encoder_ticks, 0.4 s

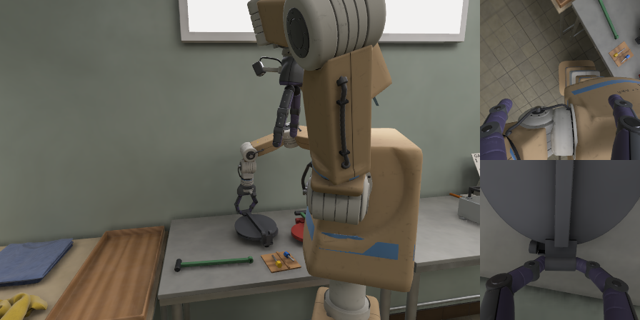R joints 100 41 -124 72 -64 4 79, 481 -444 958, 13 -14 -98, 73 69 0, 29, tips 0 -23 145, 0 23 146. L joints 3 146 53 111 82 115 48, 131 223 1406, 14 0 -99, 0 -100 0, 126, tips 0 75 146, 0 -74 147. Torso joints 594. Base. Camera 1 801 1473, 37 -91 -19, -93 -37 -3
3184,2510,641,2869,1322,2095,2952,29,0,-23,145,0,23,146,2078,3713,2652,3308,2975,3352,2589,126,0,75,146,0,-74,147,594,0,0,2048

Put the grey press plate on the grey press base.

3161,2507,647,2860,1337,2081,2948,15,0,7,131,0,-19,123,2078,3713,2652,3307,2970,3352,2584,126,0,75,146,0,-74,147,593,0,0,2048
